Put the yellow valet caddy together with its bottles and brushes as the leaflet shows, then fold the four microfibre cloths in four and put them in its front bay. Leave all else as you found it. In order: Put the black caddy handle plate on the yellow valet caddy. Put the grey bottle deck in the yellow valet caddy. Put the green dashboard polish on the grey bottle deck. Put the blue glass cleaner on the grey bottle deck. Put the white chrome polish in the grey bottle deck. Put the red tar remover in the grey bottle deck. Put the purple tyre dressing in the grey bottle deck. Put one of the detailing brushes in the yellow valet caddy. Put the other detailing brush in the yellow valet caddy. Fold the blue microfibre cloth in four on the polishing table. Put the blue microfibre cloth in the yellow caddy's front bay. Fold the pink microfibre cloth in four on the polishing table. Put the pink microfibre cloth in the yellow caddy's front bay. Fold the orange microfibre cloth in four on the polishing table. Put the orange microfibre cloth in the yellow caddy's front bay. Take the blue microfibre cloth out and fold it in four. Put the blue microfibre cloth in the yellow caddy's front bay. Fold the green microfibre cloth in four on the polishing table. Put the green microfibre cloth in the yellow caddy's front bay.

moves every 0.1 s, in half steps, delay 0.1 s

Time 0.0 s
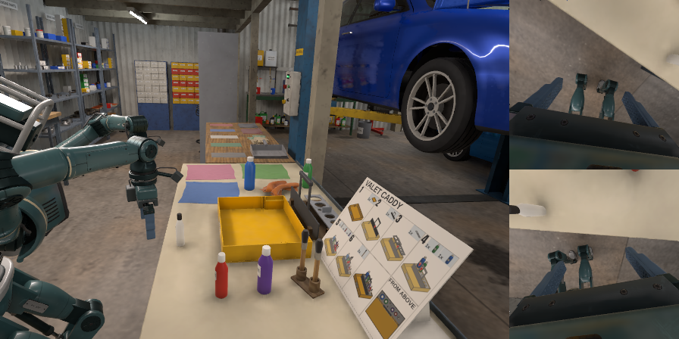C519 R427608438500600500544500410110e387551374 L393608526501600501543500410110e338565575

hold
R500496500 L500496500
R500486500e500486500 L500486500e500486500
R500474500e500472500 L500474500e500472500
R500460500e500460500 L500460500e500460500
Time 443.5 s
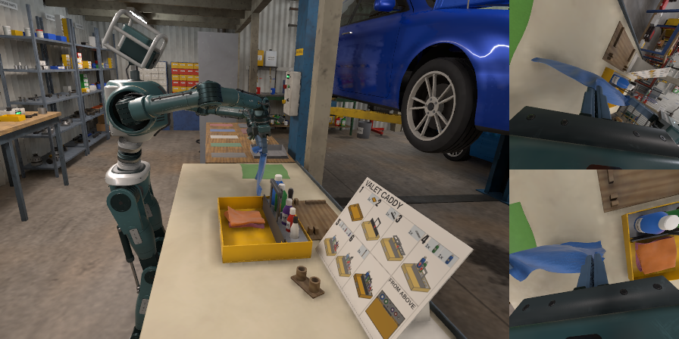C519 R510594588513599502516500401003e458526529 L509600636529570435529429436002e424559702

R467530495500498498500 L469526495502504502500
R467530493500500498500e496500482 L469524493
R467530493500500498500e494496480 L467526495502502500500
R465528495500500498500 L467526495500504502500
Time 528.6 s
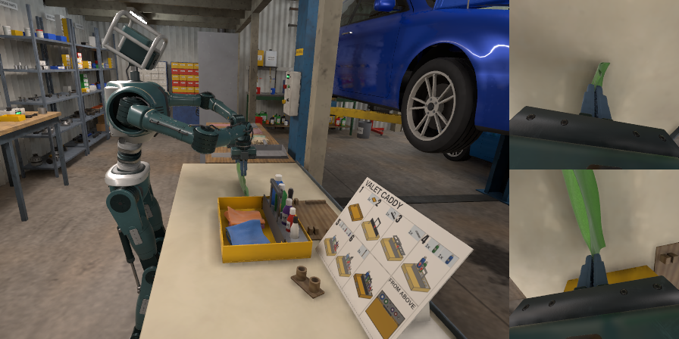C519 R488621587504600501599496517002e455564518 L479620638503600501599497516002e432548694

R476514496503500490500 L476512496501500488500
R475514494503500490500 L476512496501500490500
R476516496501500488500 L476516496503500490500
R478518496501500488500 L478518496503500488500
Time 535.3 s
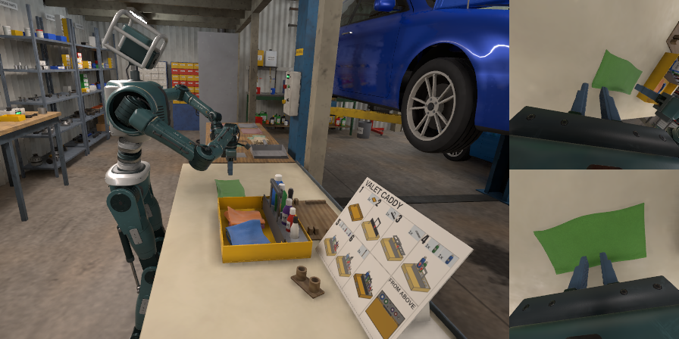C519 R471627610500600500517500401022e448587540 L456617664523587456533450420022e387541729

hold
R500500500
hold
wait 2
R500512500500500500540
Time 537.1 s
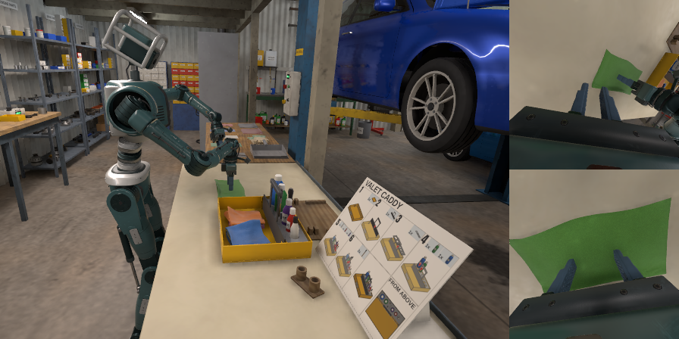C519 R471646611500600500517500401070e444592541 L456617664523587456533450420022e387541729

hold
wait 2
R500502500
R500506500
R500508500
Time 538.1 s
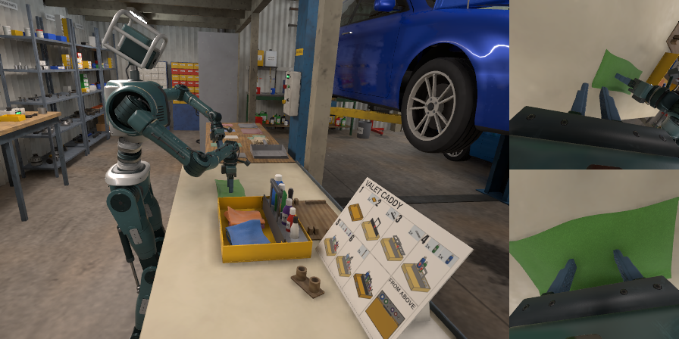C519 R471648611500600500517500401069e443593541 L456617664523587456533450420022e387541729

R500508498
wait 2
R500508498498502500497
hold
R500508498500500500497
R500508498500500500497
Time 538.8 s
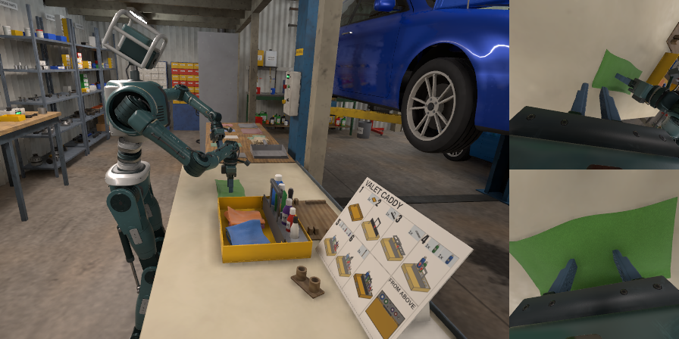C519 R471648611500600500517500401066e443593541 L456617664523587456533450420022e387541729

R500508498498500500497
R500508498498500500497
R500508498498500500497
R500508496500500500497
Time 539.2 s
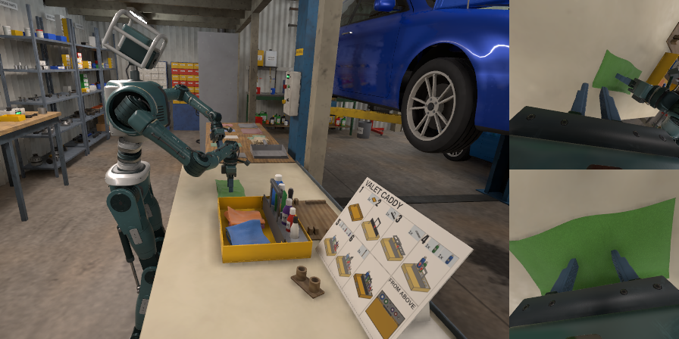C519 R471648611500600500517500401061e443593541 L456617664523587456533450420022e387541729

hold
R500508496498500500497
hold
R500508498498500500497
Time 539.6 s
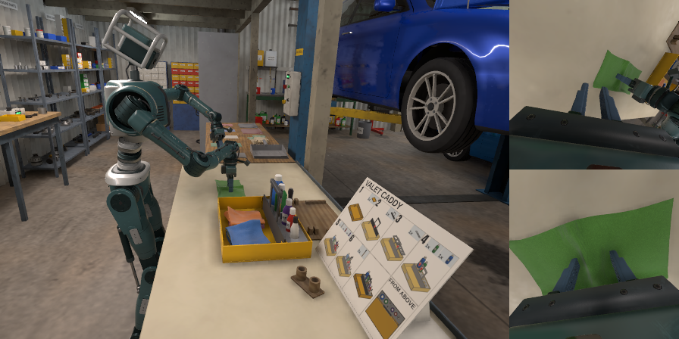C519 R471648611501600500517500401057e443594541 L456617664523587456533450420022e387541729

hold
R500508496498502500497
hold
R500510496500500500497
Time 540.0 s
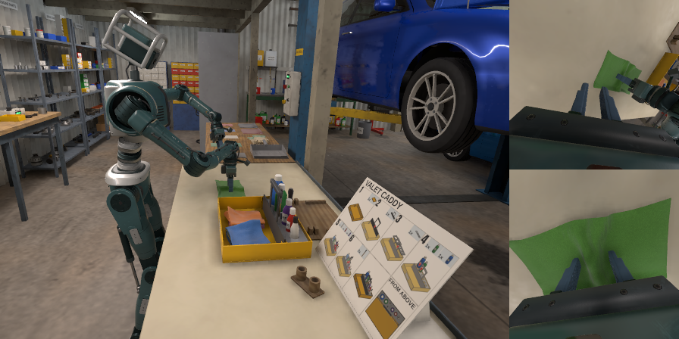C519 R471648611501600500517500401052e443594541 L456617664523587456533450420022e387541729

hold
R500508496498500502497
hold
R500508498498500500497
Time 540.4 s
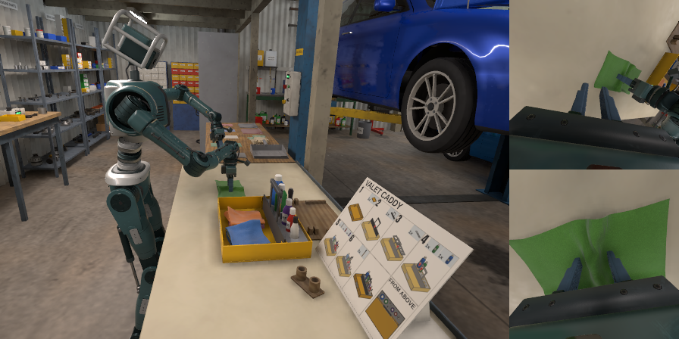C519 R471648611500600500517500401047e443594541 L456617664523587456533450420022e387541729

hold
R500508498500500500497
hold
R500508496498500500497
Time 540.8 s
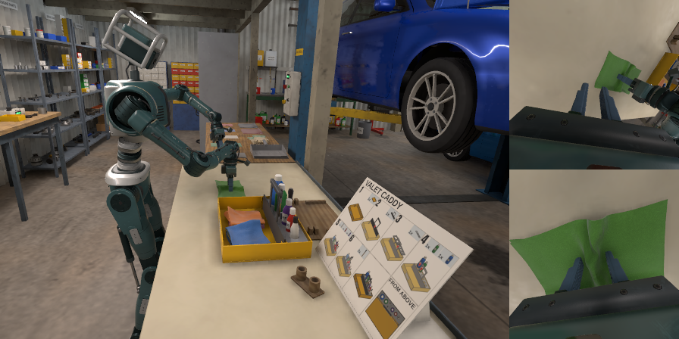C519 R471648611500600501517501401042e443594541 L456617664523587456533450420022e387541729

hold
R500508498498500500497
hold
R500510496500500500497
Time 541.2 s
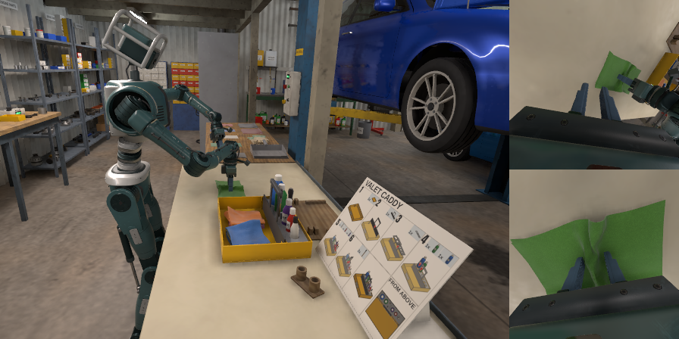C519 R471648611500600500517500401037e443594541 L456617664523587456533450420022e387541729

hold
R500508496498502500497
hold
R498508498498500502497
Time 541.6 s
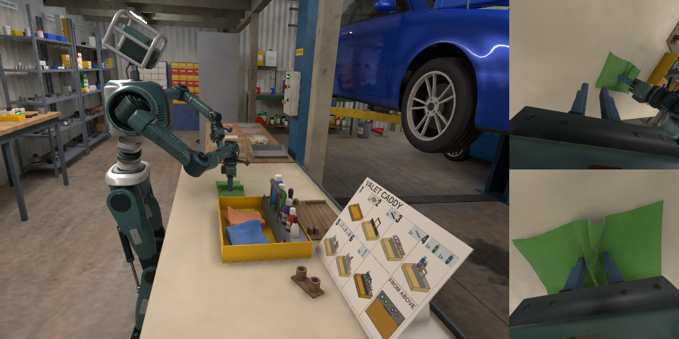C519 R471648611501600500517500401032e443594541 L456617664523587456533450420022e387541729

hold
R500508496500500500497
hold
R500508498498500500497
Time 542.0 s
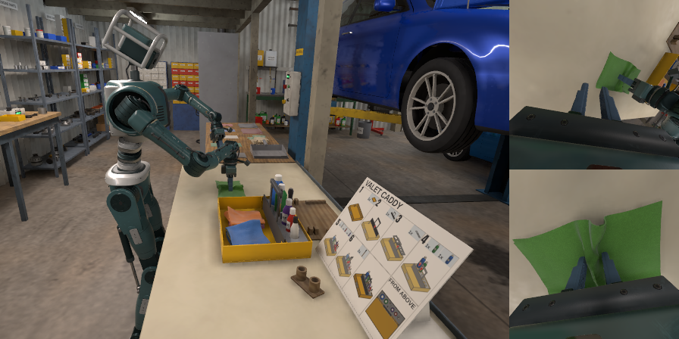C519 R471648611501600501517501401028e443594541 L456617664523587456533450420022e387541729

hold
R500508498498500500497
hold
R500508496500500500497
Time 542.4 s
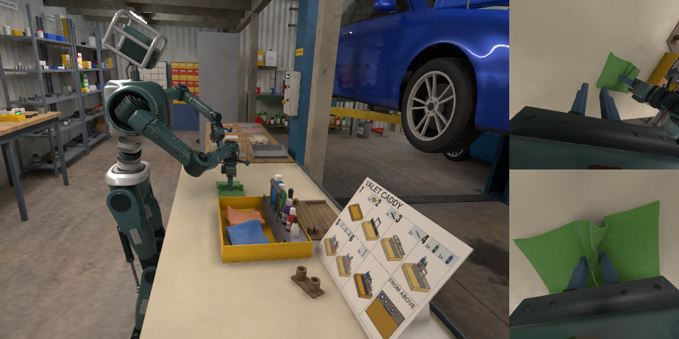C519 R471648611500600500517500401024e443594541 L456617664523587456533450420022e387541729

hold
R500510496498500500497
hold
R500508498498500502497
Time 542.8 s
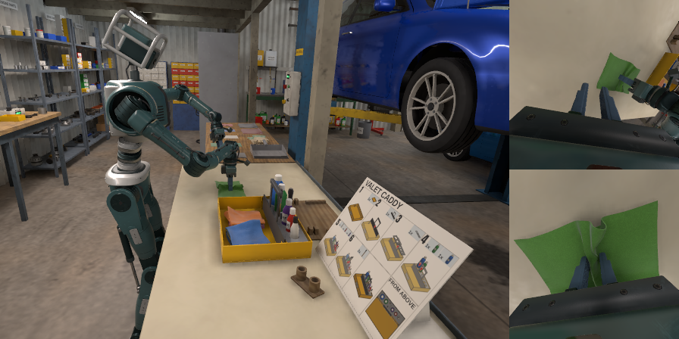C519 R471648611501600500517500401020e443594541 L456617664523587456533450420022e387541729

hold
R500508496500500500497
hold
R500508496498502500497
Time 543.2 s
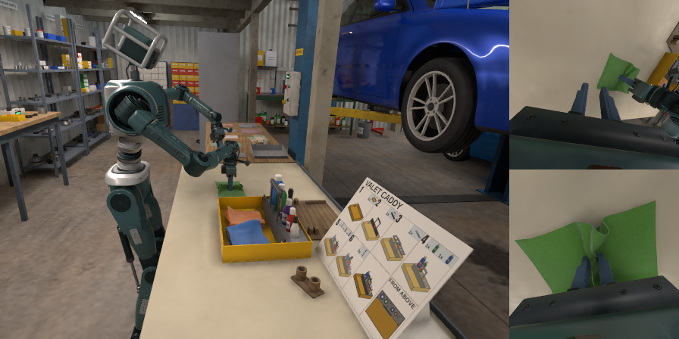C519 R471648611500600501517501401016e443594541 L456617664523587456533450420022e387541729

hold
R500508498498500500497
hold
R500508498500500500497
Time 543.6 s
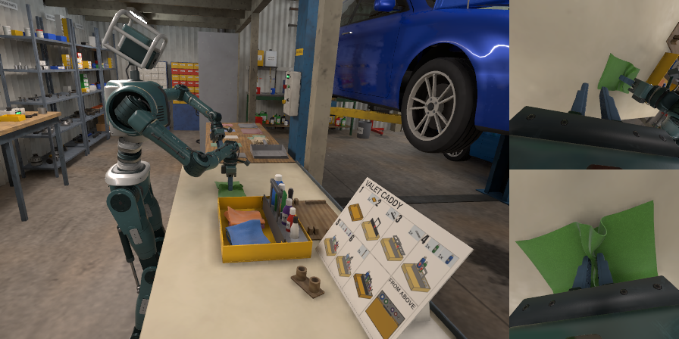C519 R471648611500600500517500401013e443594541 L456617664523587456533450420022e387541729

hold
R500508496500500500497
hold
R500508498498500502497
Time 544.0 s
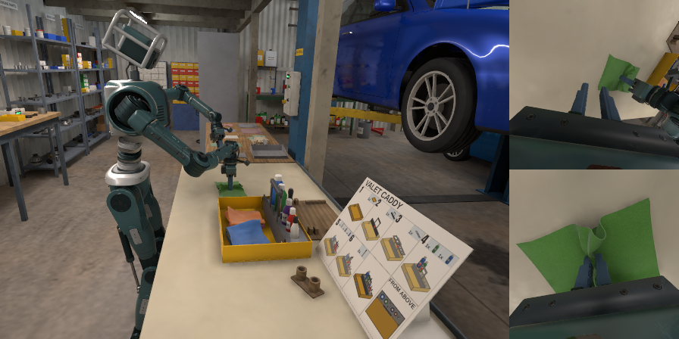C519 R471648611501600501517501401009e443594541 L456617664523587456533450420022e387541729

hold
hold
hold
hold
R498508498500500500490
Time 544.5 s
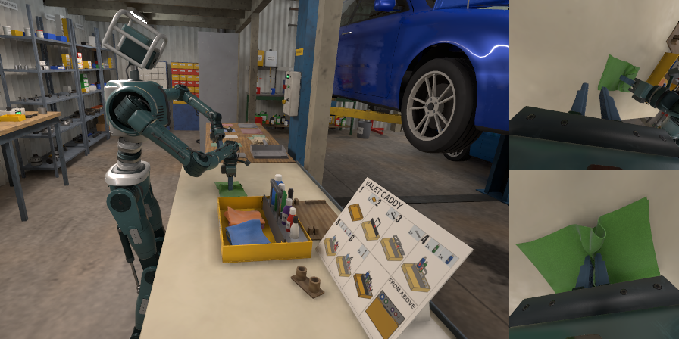C519 R471648611500600500517500401006e443594541 L456617664523587456533450420022e387541729

R498506498
hold
hold
R500484498
R500464498
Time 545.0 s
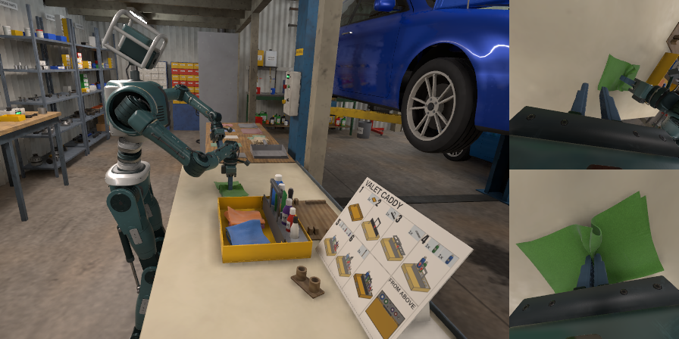C519 R471648611500600500517500401003e443594541 L456617664523587456533450420022e387541729

R502448500
R500448500
R500448500
R500448500498500500500
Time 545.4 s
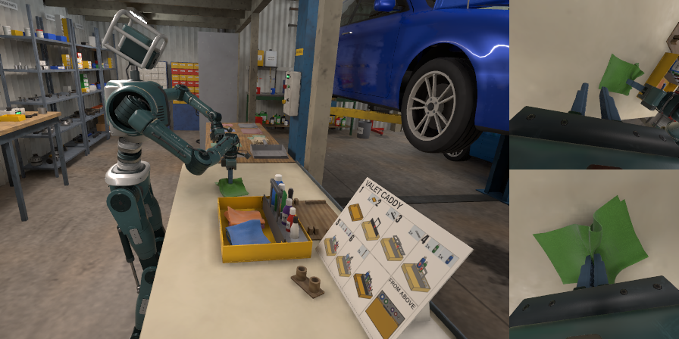C519 R471637611500600500517500401003e445591541 L456617664523587456533450420022e387541729

R502448502
R500448502
R500448500e520470498
R502446498e527456491
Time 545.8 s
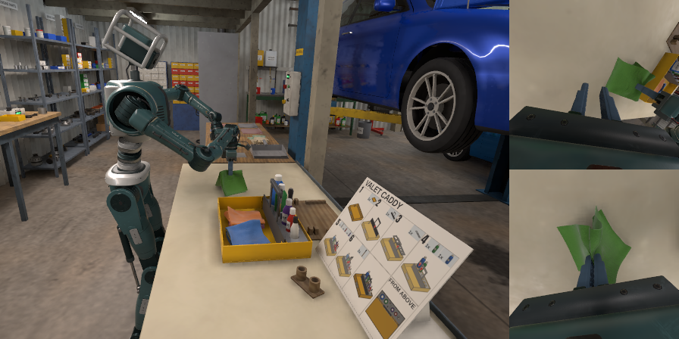C519 R471627611500600500517500401003e447588541 L456617664523587456533450420022e387541729

R504448496e527452489
R503450494e525454490
R503448494e523452490
R503452494e521452490
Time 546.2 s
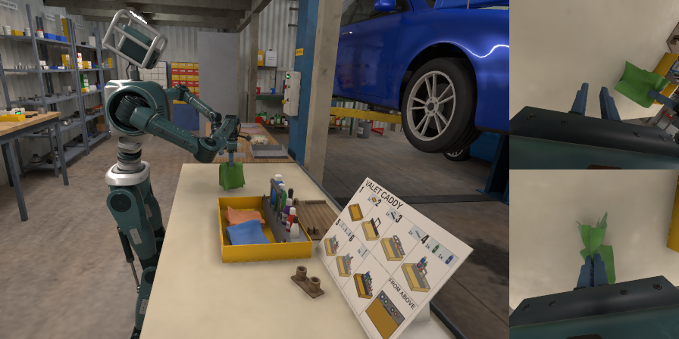C519 R472616610500600500517500401003e453579540 L456617664523587456533450420022e387541729

R502468496e514468495 L500500500
hold
hold
hold
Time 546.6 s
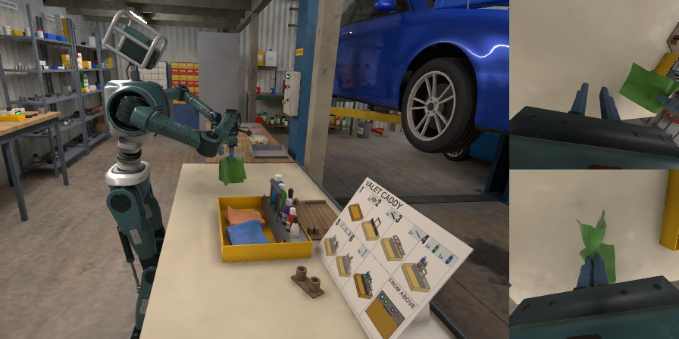C519 R472610609500600499517499401003e456572538 L456617664523587456533450420022e387541729

hold
hold
hold
hold
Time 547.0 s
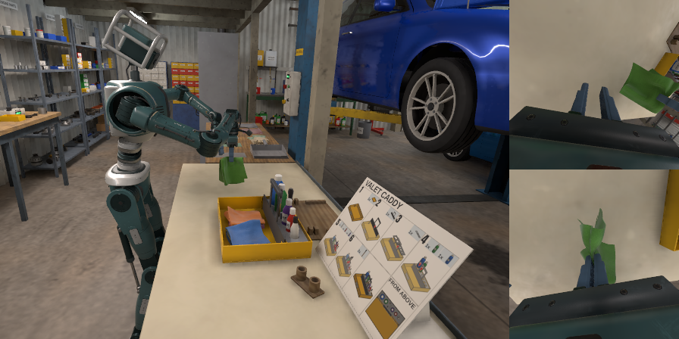C519 R472610609500600499517499401003e456572538 L456617664523587456533450420022e387541729

hold
hold
hold
hold
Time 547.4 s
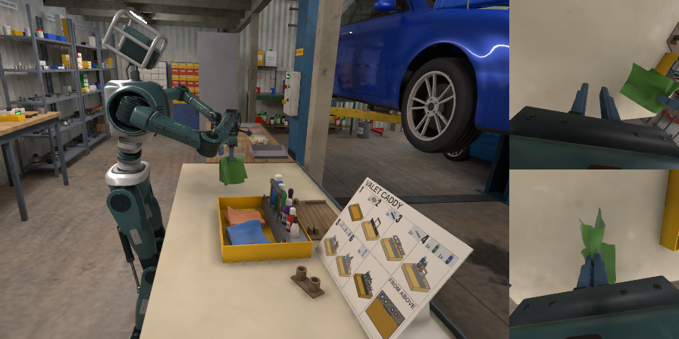C519 R472610609500600499517499401003e456572538 L456617664523587456533450420022e387541729

hold
hold
hold
hold
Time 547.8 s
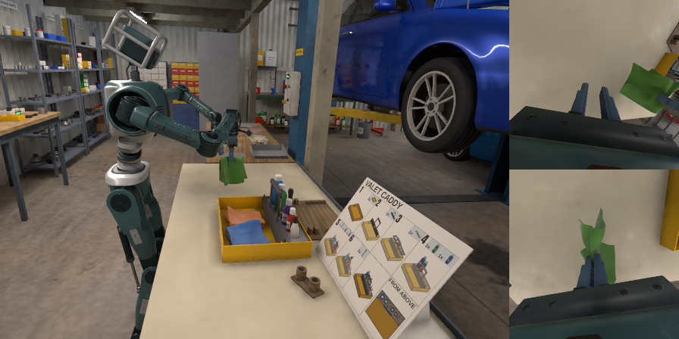C519 R472610609500600499517499401003e456572538 L456617664523587456533450420022e387541729

hold
hold
hold
hold
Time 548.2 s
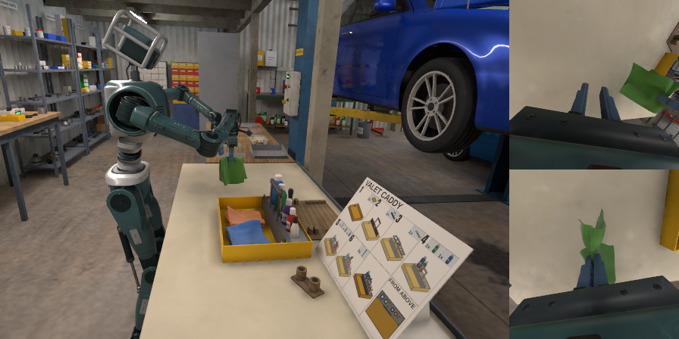C519 R472610609500600499517499401003e456572538 L456617664523587456533450420022e387541729

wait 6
B500499500
B500495500
B500488500
B500481500
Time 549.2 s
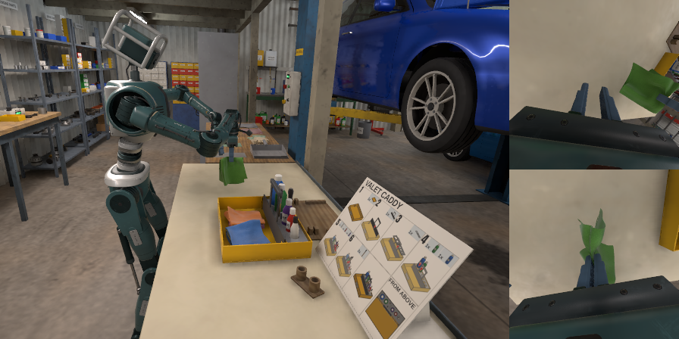C519 R472610608500600499517499401003e456572538 L456617663523587456533450420022e387541728

B500475500
B501470500
B501466500
B501465500
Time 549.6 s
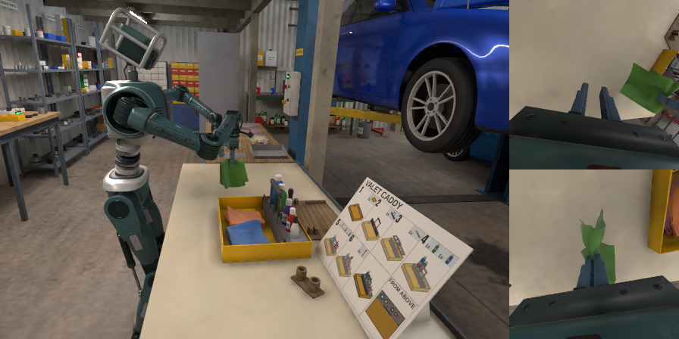C519 R474610597500600499517499401003e457572528 L458617652523587456533450420022e389541719

B500465500
B500465500
B500467500
B501471500
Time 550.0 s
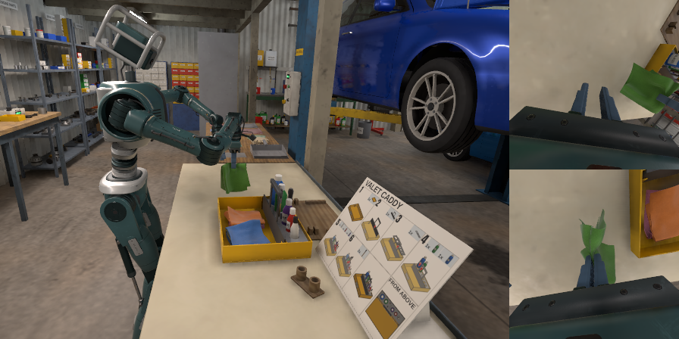C519 R477610583500600499517499401003e460572514 L461617638523587456533450420022e391541704

B501476500
B500481500
B500487500
hold
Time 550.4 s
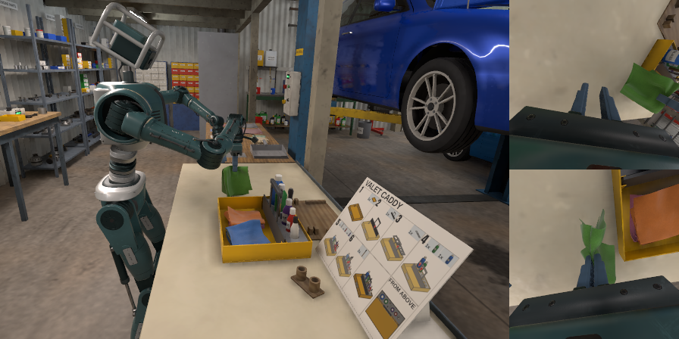C519 R479610573500600500517500401003e462572503 L463617628522587456533451420022e393541693

hold
hold
hold
hold
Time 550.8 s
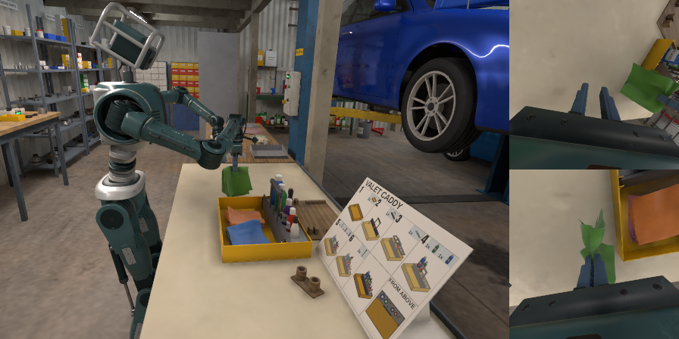C519 R479610573500600499517499401003e462572502 L463617628523587456533450420022e394541692

hold
hold
hold
hold
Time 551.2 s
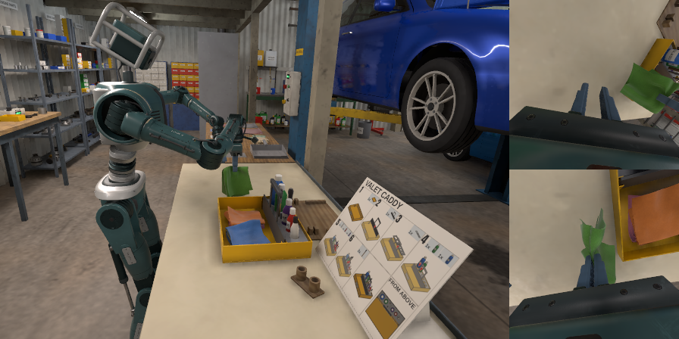C519 R479610573500600499517499401003e462572502 L463617628523587456533450420022e394541692

hold
hold
R503474492e511468489
R508448481e518442476
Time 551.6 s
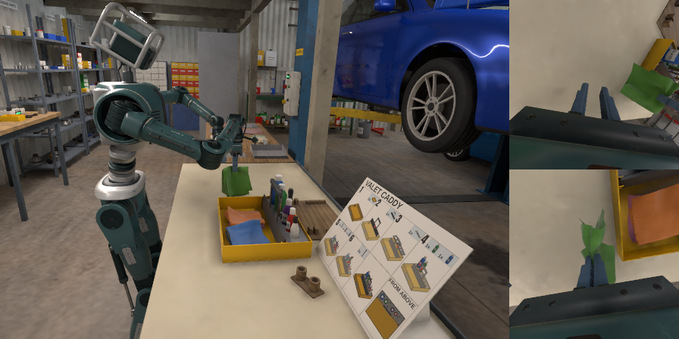C519 R479610572500600499517499401003e462572502 L463617628523587456533450420022e394541692

R513444469e517432462
R516458458e510440453
R521468448e503454447
R523476442
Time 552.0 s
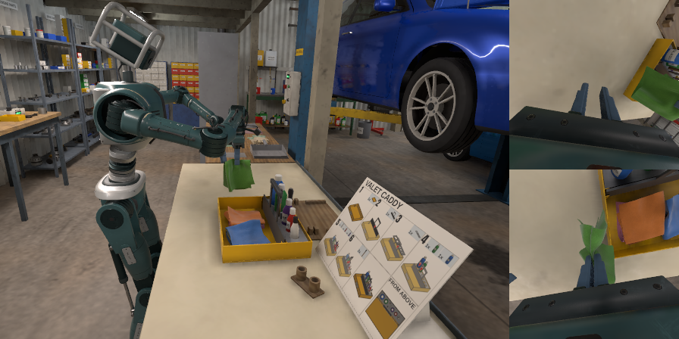C519 R482600565500600500517500401003e465560495 L463617628523587456533450420022e394541692

R518486436
R516494434
R514500432
R514502432
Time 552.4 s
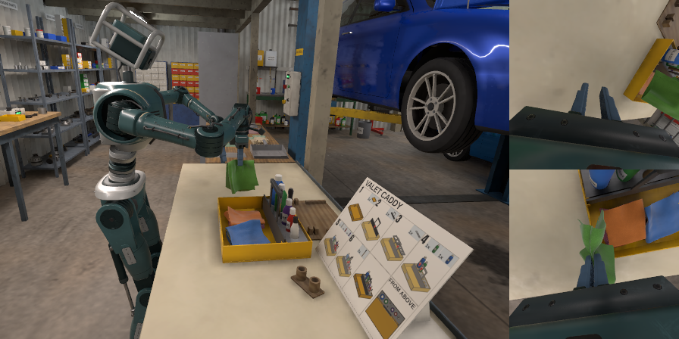C519 R485597552500600500517500402003e463557484 L463617628523587456533450420022e394541692

R514502432
R514502432
R514502434
R514502432500500502500
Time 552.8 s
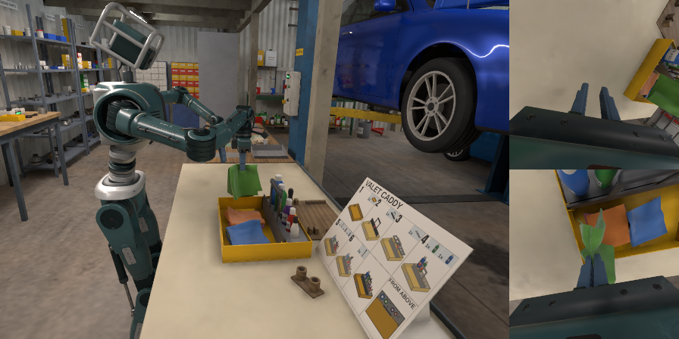C519 R488598538500600499517499402003e459557472 L463617628523587456533450420022e394541692

R514502432
R516502432
R514504434
R514508434
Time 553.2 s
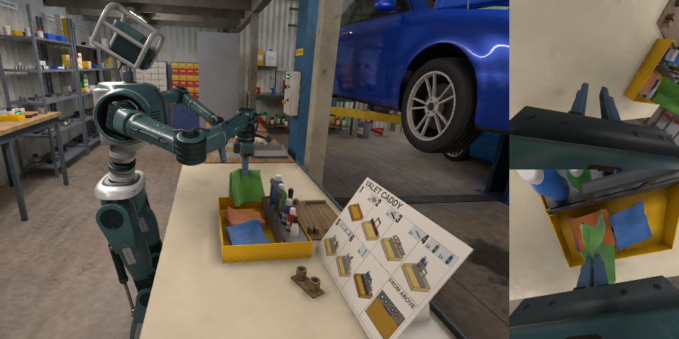C519 R491598524499600500517500402003e453557462 L463617628523587456533450420022e394541692

R514512434e470492459
R514514434
R514516434500500498500
R512518441
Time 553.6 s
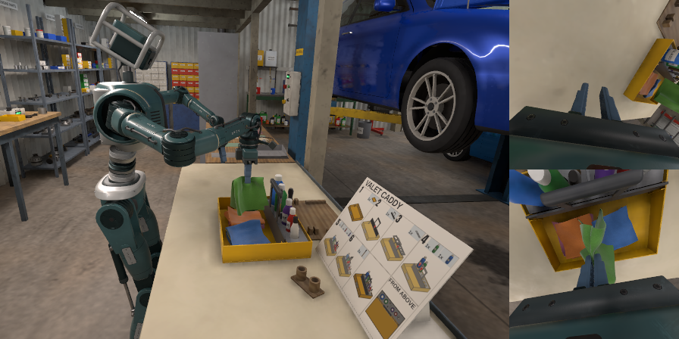C519 R494601510499600500517500402003e447555454 L463617628523587456533450420022e394541692

R508512461
hold
hold
hold
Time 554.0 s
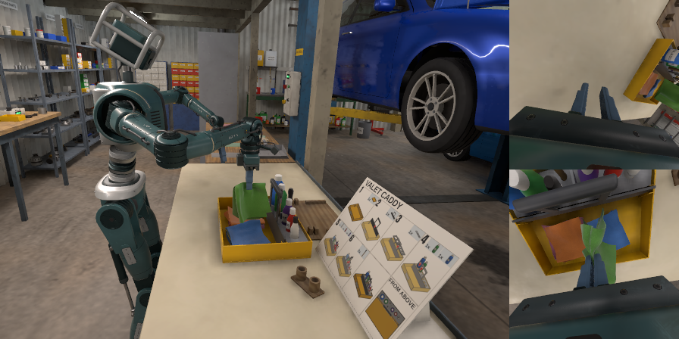C519 R495603503500600500517500402003e443556450 L463617628523587456533450420022e394541692

hold
hold
hold
hold
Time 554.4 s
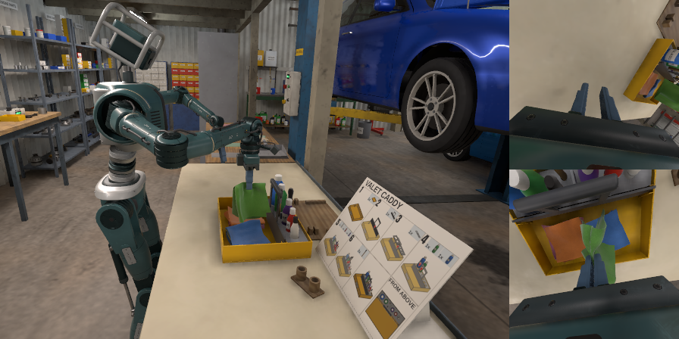C519 R495603504500600499517499402003e443556450 L463617628523587456533450420022e394541692

hold
hold
hold
hold
